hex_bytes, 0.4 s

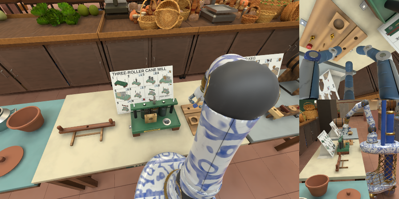R 285 538 462, 9 96 26, -37 -21 91, 37, tips 0 -27 146, 23 13 146, -23 13 146. Base. Head -5 48. Camera 722, 0 74 67, 100 0 0

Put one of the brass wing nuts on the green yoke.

5DC5E8BAC9D697372EBC1800800800800800800800800800800800800800800
